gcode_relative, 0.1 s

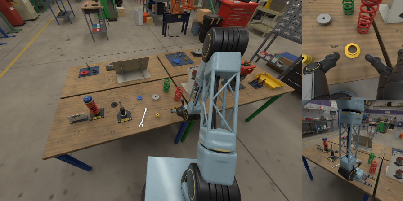R 644 -10 88, 68 12 -72, 17 -99 0, 76, tips 0 -51 176, 30 125 156, 0 48 178, -30 125 156. Camera 18 207 935, 65 3 -76, 5 -100 0

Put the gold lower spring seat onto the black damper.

G91 G1 X0.5 Y-1.2 Z-4.0
